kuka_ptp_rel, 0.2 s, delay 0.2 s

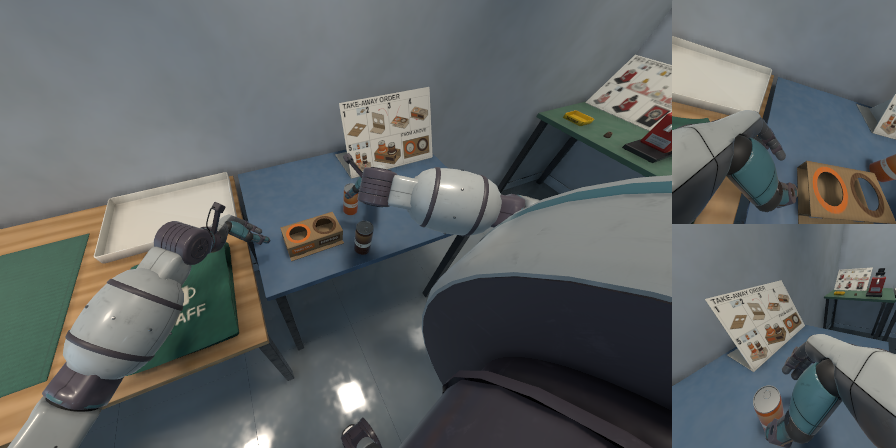R joints 7 63 -13 124 8 -85 136, 570 -507 149, 59 5 -81, 7 -100 -1, 83, tips 21 6 153, 29 110 155, 6 110 154. L joints 51 23 -58 99 43 -58 78, 642 -159 97, -24 -69 -68, -95 2 31, 25, tips 21 -26 153, 22 -90 155, 9 -54 93. Torso joints 544. Base. Head -38 50. Camera 121 -48 718, 50 -40 -77, -62 -79 0

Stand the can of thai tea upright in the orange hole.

R: PTP_REL {A1 1.22, A2 -1.41, A3 -1.18, A4 -1.82, A5 -1.03, A6 0.85, A7 -0.69}
R: GRIP(82.6)
R: SET_thumb({thumb_x 0.0, thumb_y 2.1, thumb_z 0.0})
L: GRIP(25.4)
